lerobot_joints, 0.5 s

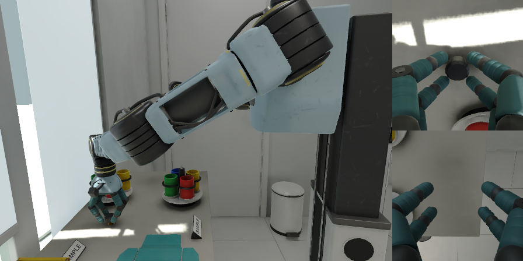R joints 30 61 -29 108 63 -85 106, 501 -329 193, 28 7 -96, 24 -97 0, 57, tips 19 -37 131, 19 37 131, -19 36 131, -19 -36 131. L joints 58 7 -76 51 -121 78 55, 538 52 30, 0 0 -100, 98 18 0, 22, tips 19 19 131, 19 -19 131, -19 -19 131, -19 19 131. Torso joints 761. Base. Camera 119 615 411, 24 -95 -19, -97 -24 -2
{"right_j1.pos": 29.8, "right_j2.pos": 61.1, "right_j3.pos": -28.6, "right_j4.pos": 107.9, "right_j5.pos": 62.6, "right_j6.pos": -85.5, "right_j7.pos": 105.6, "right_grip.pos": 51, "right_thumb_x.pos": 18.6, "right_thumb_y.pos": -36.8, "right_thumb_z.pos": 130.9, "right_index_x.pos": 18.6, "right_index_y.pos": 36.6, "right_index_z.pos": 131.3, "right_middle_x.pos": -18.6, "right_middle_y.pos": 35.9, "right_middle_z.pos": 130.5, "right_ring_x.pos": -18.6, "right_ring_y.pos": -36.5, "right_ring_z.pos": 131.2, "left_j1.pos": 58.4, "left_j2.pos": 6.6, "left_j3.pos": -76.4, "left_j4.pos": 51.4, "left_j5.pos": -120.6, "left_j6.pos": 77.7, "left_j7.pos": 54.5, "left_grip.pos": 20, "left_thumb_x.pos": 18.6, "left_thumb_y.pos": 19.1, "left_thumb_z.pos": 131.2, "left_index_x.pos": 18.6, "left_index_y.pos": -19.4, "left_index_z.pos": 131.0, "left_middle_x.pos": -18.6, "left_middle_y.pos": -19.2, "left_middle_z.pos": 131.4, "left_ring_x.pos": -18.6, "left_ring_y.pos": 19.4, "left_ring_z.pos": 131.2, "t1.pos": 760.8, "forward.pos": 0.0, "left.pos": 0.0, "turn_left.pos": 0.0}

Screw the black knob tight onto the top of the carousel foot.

{"right_j1.pos": 29.9, "right_j2.pos": 61.1, "right_j3.pos": -28.6, "right_j4.pos": 107.9, "right_j5.pos": 62.6, "right_j6.pos": -85.5, "right_j7.pos": 105.6, "right_grip.pos": 51, "right_thumb_x.pos": 18.6, "right_thumb_y.pos": -36.6, "right_thumb_z.pos": 130.9, "right_index_x.pos": 18.6, "right_index_y.pos": 36.5, "right_index_z.pos": 131.4, "right_middle_x.pos": -18.6, "right_middle_y.pos": 36.3, "right_middle_z.pos": 130.5, "right_ring_x.pos": -18.6, "right_ring_y.pos": -36.4, "right_ring_z.pos": 131.3, "left_j1.pos": 58.2, "left_j2.pos": 6.3, "left_j3.pos": -76.5, "left_j4.pos": 50.7, "left_j5.pos": -120.7, "left_j6.pos": 77.2, "left_j7.pos": 54.3, "left_grip.pos": 8, "left_thumb_x.pos": 18.6, "left_thumb_y.pos": 13.2, "left_thumb_z.pos": 131.3, "left_index_x.pos": 18.6, "left_index_y.pos": -13.7, "left_index_z.pos": 131.0, "left_middle_x.pos": -18.6, "left_middle_y.pos": -11.7, "left_middle_z.pos": 131.4, "left_ring_x.pos": -18.6, "left_ring_y.pos": 13.8, "left_ring_z.pos": 131.2, "t1.pos": 760.7, "forward.pos": 0.1, "left.pos": 0.0, "turn_left.pos": 0.0}
